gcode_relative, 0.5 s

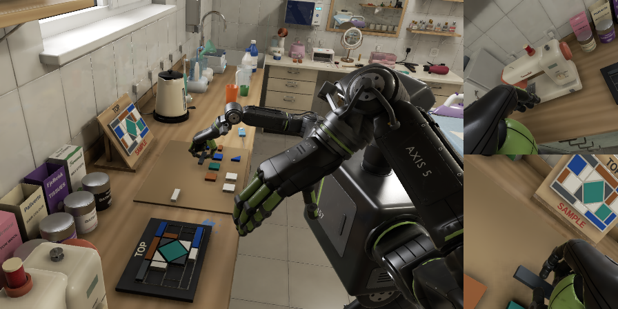R 321 -588 42, 0 0 -100, 95 -32 0, 5, tips 18 32 107, 18 60 108, 7 45 63, -10 42 57, -22 42 52. L 313 183 384, 0 0 -100, -100 0 0, 96, tips 15 12 123, 21 -106 124, 4 -106 125, -13 -107 122, -28 -104 102. Base. Camera 490 589 725, -21 -85 -48, -98 19 7

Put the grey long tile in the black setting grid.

T1 G91 G1 X27.4 Y128.0 Z16.6 A0.3 B0.1 C0.4 S0.0
